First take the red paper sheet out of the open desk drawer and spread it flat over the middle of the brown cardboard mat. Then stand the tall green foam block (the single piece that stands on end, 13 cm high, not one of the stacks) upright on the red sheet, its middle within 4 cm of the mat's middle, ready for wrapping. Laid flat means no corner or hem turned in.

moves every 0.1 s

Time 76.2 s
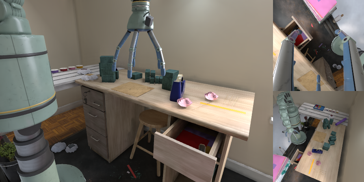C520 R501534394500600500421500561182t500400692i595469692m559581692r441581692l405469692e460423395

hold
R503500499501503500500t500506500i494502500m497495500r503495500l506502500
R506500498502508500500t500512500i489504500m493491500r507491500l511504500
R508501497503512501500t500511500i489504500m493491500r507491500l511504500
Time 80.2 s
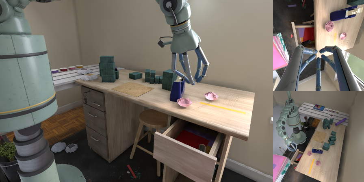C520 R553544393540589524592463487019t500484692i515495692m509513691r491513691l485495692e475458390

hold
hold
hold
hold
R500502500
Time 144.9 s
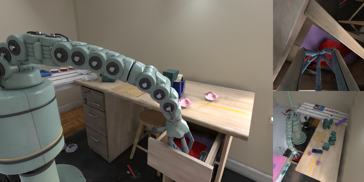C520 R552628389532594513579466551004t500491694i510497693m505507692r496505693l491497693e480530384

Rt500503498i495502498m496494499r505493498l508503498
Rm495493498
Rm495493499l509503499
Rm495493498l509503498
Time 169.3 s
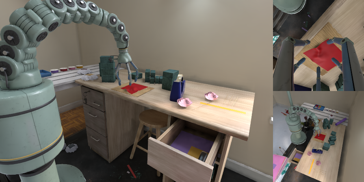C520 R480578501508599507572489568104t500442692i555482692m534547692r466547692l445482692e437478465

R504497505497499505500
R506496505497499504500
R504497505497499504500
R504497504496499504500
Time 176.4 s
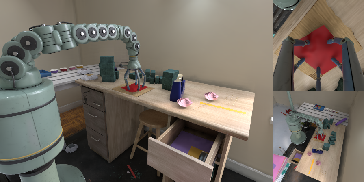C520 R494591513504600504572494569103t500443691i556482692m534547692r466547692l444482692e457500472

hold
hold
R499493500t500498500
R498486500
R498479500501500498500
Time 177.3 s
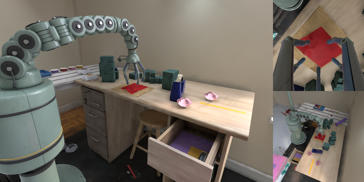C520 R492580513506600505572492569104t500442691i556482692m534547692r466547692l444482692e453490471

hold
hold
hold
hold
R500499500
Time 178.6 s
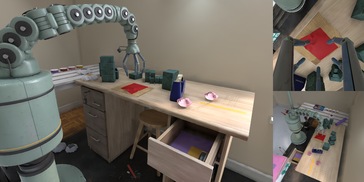C520 R492564513506600506572492569104t500442691i556482692m534547692r466547692l444482692e453476471

R499480500e500480500
R500479500e500479500
R500478500e500478500
R500478500e500478500
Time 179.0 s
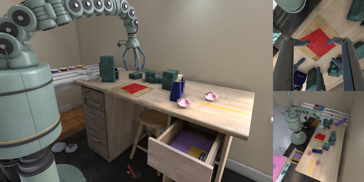C520 R492555513506600505572492569104t500442691i556482692m534547692r466547692l444482692e453468471

R500480500e500479500
R500479500e500478500
R500478500e500477499
R500476500e499476499
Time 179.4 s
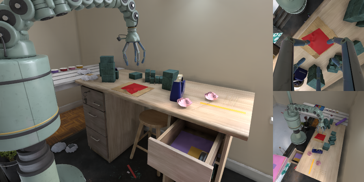C520 R492546513506600505572492569104t500442691i556482692m534547692r466547692l444482692e454458471

R500477500e500477500
R500477500e500477500
R500477500e499477500
R500478500e499478499
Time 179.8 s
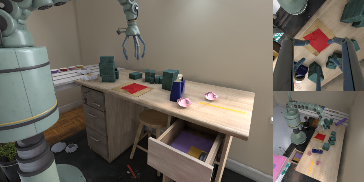C520 R492536513506600505572492569104t500442691i556482692m534547692r466547692l444482692e453448471

R500480500e500479500
R500483500e500480500
R500489500e500485500
R500494500e500493500
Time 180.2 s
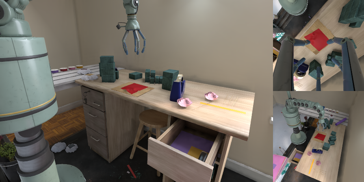C520 R492529513506600505572492569104t500442691i556482692m534547692r466547692l444482692e454440471

hold
hold
hold
hold
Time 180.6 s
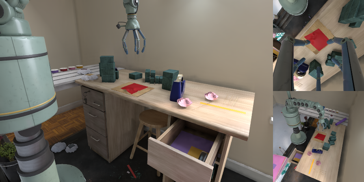C520 R492529513506600505572492569104t500442691i556482692m534547692r466547692l444482692e454440471

R492498506502504500500t500499500i501500500m501501500r499501500l499500500
R482497512504508501500t500493500i506498500m504506500r496506500l494498500
R473495517506512501500t500488500i512496500m507510500r493510500l488496500
R469494519507515501500t500484500i515495500m509513500r490513500l484495500
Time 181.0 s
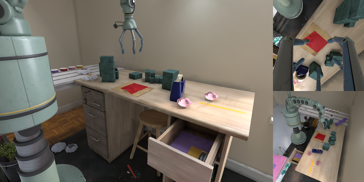C520 R487528517505599509577490563112t500437691i559481692m537550692r463550692l441481692e448434473

R465494520508516502500
R464494521508516502500
R465494521508517502500
R464495522507517502500
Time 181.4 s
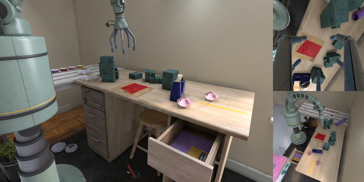C520 R471526527507598521591485539139t500424691i572477692m544561692r455562692l427476692e434425476

R464494522507516502500
R464494522508516502500
R465494522508516502500
R464496522507516502500
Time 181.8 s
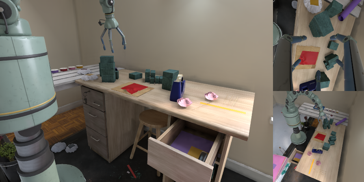C520 R456523537510595530598485514139t500424691i572477692m545561692r455562692l427476692e419420480

R464496524507516502500
R463497525508517502500
R461500527508517502500
R460502530508516501500
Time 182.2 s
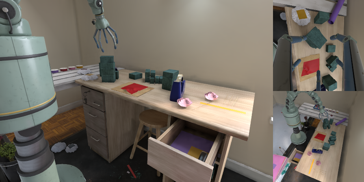C520 R441522548516591538599488488139t500424691i572477692m545561692r455562692l427476692e403419484

R459503531508516501500
R460504532508516501500
R460505534508516502500
R459507534508516502500
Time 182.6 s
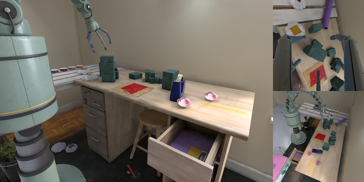C520 R424523562524587543593493464139t500424691i572477692m545561692r455562692l427476692e384426489

R459509535508515502500e473524510
R461512536508514502500e482522515
R468518535508512502500e491525519
R476522533507510502500e498527521
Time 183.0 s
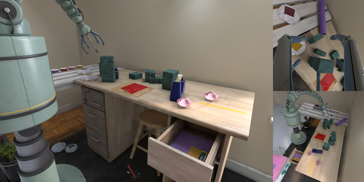C520 R408528576532583546583499445139t500424691i572477692m545561692r455562692l427476692e375436495

R484525528505507502500
R492528523504505501500
R499530519503503501500
R501531517
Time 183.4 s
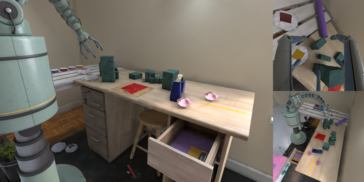C520 R403539586534581547578503437139t500424691i572477692m545561692r455562692l427476692e378450503

R504529514501500500500
R507522511e512527507
R506513505e510518502
R504506501501500500500
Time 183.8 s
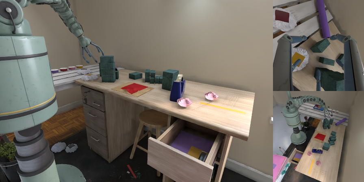C520 R404548590535581547577503437139t500424691i572477692m545561692r455562692l427476692e382461507

hold
hold
hold
hold
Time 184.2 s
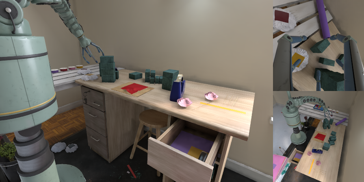C520 R404549591535581547578504437139t500424691i572477692m545561692r455562692l427476692e383461507

R507507503502501502500t500499500i501500500m501501500
R514515507503501505500t500494500i507498500m504506500r496505500l494498500
R518521509503501506500t500493500
R518521510504501506500
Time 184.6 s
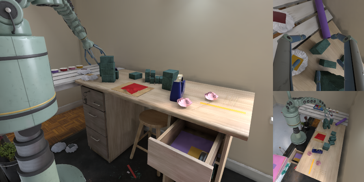C520 R409554593531581549576510436150t500419691i577475692m548566692r452566692l423475692e388466508

R515522511504501505500
R514522511503501504500
R511524511502500503500
R510523514502500501500
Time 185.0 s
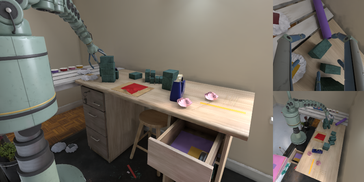C520 R414563599527581552574517435153t500417691i578475692m549567692r452567692l422475692e395477510

R508524514
R508522515e496529510
R507521513e493526510
R506518511e492529506
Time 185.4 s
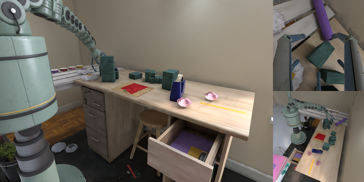C520 R418572604526581552574517435153t500417691i579474692m549567692r452567692l422475692e394490514

R504512506
hold
hold
Rt500507500i499500500m499499500r501499500l502501500
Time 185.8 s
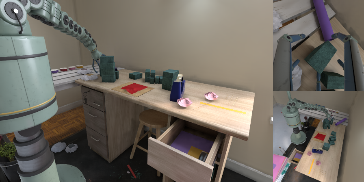C520 R419575606526581552574517436153t500417691i579474692m549567692r452567692l422475692e393495515

R500501500t500513500i493502500m496494500r504494500l507502500
Rt500514500i490503500m494491500r506492500l511503500
Rt500508500i490503500m494491500r506491500l511503500
Ri490503500m494491500r506491500l511503500
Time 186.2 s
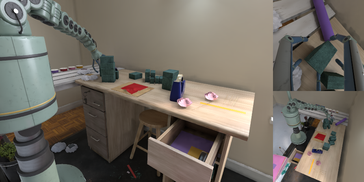C520 R419575606527581553574517435130t500431691i569478692m543559692r457559692l432478692e393496515

Rt500501500i490503500m494491500r506491500l511503500
Rt500503500i490503500m494491500r506491500l511504500
Rt500506500i489503500m493491500r506491500l511504500
Rt500508500i489504500m493491500r507491500l511504500
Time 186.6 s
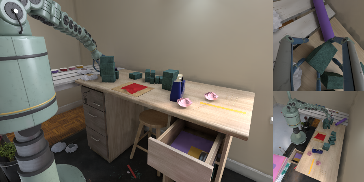C520 R419575606527581553574517435109t500435691i557482692m535548692r465548692l445482692e393496515

Rt500509500i489504500m493491500r507491500l511504500
Rt500509500i489504500m493490500r507490500l511504500
Rt500508500i488504500m493490500r507490500l512504500
Rt500511500i488504500m493490500r507490500l512504500
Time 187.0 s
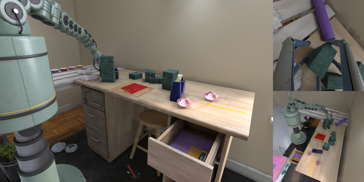C520 R419575606527581553574517435083t500447691i543486692m526536692r473537692l458486692e393496515

Rt500512500i494502500m493490500r500501500l512504500
Rt500512500i500500499m492490499r499501499l500500499
Rt500512500m492489500
Rt500512500m500500499
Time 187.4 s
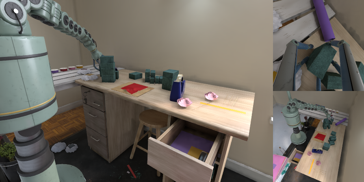C520 R419575606527581553574517435064t500462691i541487692m518524692r473537692l459487692e393496515

Rt500512500m502502500
Rt500512500
Rt500512500
Rt500501499i497501499m498497499r502497499l503501499
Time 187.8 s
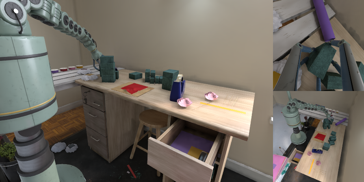C520 R419575606527581553574517435056t500477692i542486691m519526692r472538691l459487691e393496515

Rt500504497i486505497m491488496r510486497l514505497
Rt500512494i476508494m484479491r517477494l524508494
Rt500518493i474509493m484478491r518476493l527509493
Rr515479494
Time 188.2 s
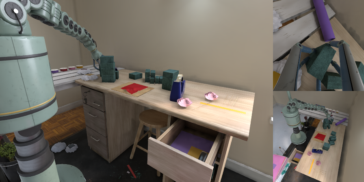C520 R419575606527581553574517435045t500479690i537488690m516522690r477532690l465489690e393496515

Rt500515494l522507494
Rt500512495i476507494l518505495
Rt500511496l514504496
Rm489484493r510487495l513503496
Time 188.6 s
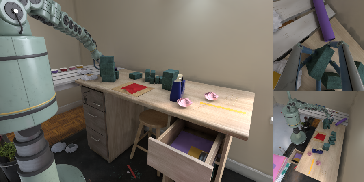C520 R419575606527581553574517435034t500484688i534489690m513517689r481526689l472491689e393496515

Ri477507494m491486494r508489497l513503497
Ri477507493m492486494r507491497l513502496
Rt500508497i477506493m492486494l511502497
R499495500i477506493m493486494r507491497l510501497e500490502
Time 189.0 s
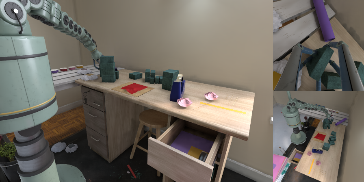C520 R419575606527581553574517435031t500485688i533489690m512516688r482524689l474492688e393496515

R498486500i477506493m493486494l510500497e499471505
R497476499i477506493m494486494r507492497l510500497e499458504
R497469498i477506493m494486495r507492497l510500497
R497467497i477506493m495486495r507493497l511499497
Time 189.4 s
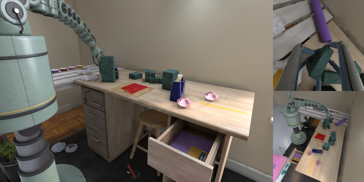C520 R417565605527580553574518436030t500485688i533489690m511516688r483524689l474492688e392481516

R496467497i477506493m495485495r507493497l511499497
R496463495i477506493m495485495r507493497l511499497
R495455493i476506492m496485495r507493497l511498497
R494451490i476506492m496485495r507494498l511498497
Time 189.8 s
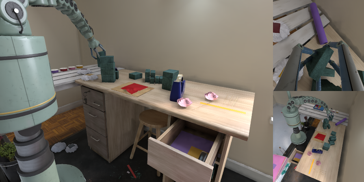C520 R415548603527580554575518436030t500485688i532489689m511516688r483524688l475492688e390463515

R494447490i476506492m496485495r506494498l511498497
R495447490t501507497i476505492m496485495r506494498l511498497
R496448487t501507497i476505492m497485494r506494497l510497497
R500451482498502501500t501507497i475505492m497484495r506494498l510497497
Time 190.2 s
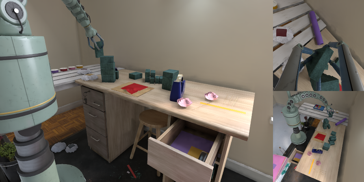C520 R414526597527580554574518436030t500485687i532490689m511516688r483524689l475492688e387442509

R508454475498503501500t501507497i475505492m497484495r506494498l510497497
R517463469498504501500t501507497i475505492m497484495r506495498l510496497
R524474463498506501500i475505492m497484495r506495498l510496498
R530485460498507501500i474505492m498484495r506495498l509496498
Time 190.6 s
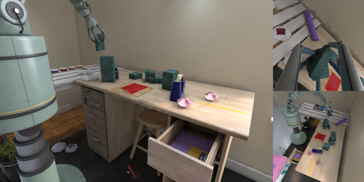C520 R422513583529581551569519430030t500486687i532490689m511516688r482524689l475492688e387425500

R533492459498507500500t501507498i474505492m498484495r506495498l509496498
R535496459498507500500t501507497i474505491m498484495r506495498l509496498
R535496460498508500500t501508497i474505491m498484495r506496498l509495498
R536498458497508501500t501508497i473505491m498483495r506496498l509495498
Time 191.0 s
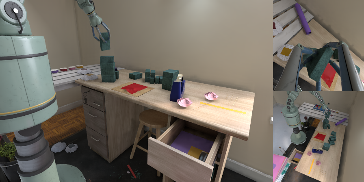C520 R437511565534582547562518424030t500486688i532490689m511516688r482524689l475492688e392417490

R535498459498508501500t501508497i473505491m498483495r506496498l509495498
R536502459498508501500t501508497i473505491m499483495r506496498l509495498
R537505462498508500500t501508497i473506491m499483495r506496498l509494498
R537513463498507500500t501508497i472506490m499483495r506496498l509494498
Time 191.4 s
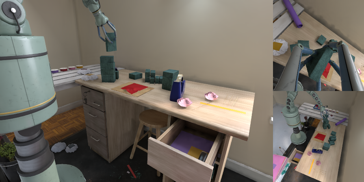C520 R452512548538583541553517417030t500486688i531490689m511516688r482525689l475492688e400413482

R537520467498507500500t501508497i472506490m499483495r506496498l509494498
R535527472499507500500t501508497i472506490m499483495r506496498l509494498
R533532476499507500500t501508497i473505490m499483495r506496498l509494498
R532536477499506500500t501508497i473505491m499483495r506496498l509493498
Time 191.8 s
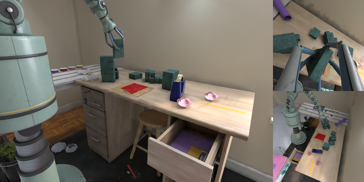C520 R467524536541584536545516412030t500486688i531490689m511516688r482525689l475492688e411419480

R532538479499506500500t501508497i473505491m499483495r506497498l509493498
R532539480499506500500t501508497i473505491m499483495r507497498l509493498
R531538480500506500500t501508497i473505491m499483495r507497498l509493498
R531539480500506500500t501508497i473505490m499483495r507497498l508492498
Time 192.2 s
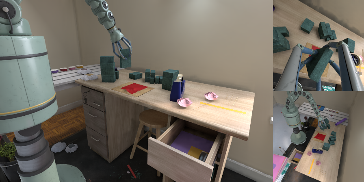C520 R481541527543585531537516408030t500486688i531490689m511516688r482525689l475492688e422431481

R531538481500506500500t501508497i472505490m499483495r507497498l508492498
R527536484500505500500t501508497i472505490m499483495r507497498l508492498
R522534487500504499500t501508497i473505491m499483495r507497498l508492498
R515531491t501508497i473505491m499483495r507497498l508492499
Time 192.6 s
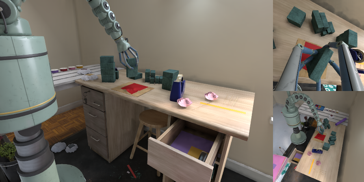C520 R492556520545585527530514406030t500486688i531490689m511516688r482525689l475492688e432445481

R509528494501501499500t501508497i473505491m499483495r507497498l508492499
R507524497501501500500t501508497i472505490m499483495r507497498l508492499
R505524497t501508497i472505490m499483495r508497498l508492498e506526490
R502523500501500500500t501508497i473504490m499483495r508497498l508492498e506526489
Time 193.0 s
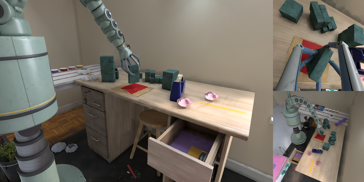C520 R495567519545585527529514405031t500486688i531490688m511516688r482525689l475492688e435457478

R500521499t501508497i473504491m499483495r508497498l508492499e505522489
R499514501t501508497i473504491m499483495r508497498l508492499e505515493
R499508500t501508497i473504491m499483495r508497498l508492499e502507496
Rt501508497i473504491m499483495r508497498l508492499e501502499
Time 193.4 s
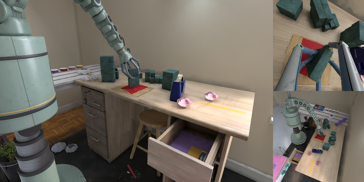C520 R495572519545585527529515405031t500486688i531490688m511516688r482525689l475492688e436463475

Rt501508497i473504490m499483495r508497498l508492498
Rt501508497i473504490m499483495r508497498l508492498
R500500500t501508497i473504491m499483495r508497498l508492498
R500502500t501508497i473503491m499483495r508497498l508492499
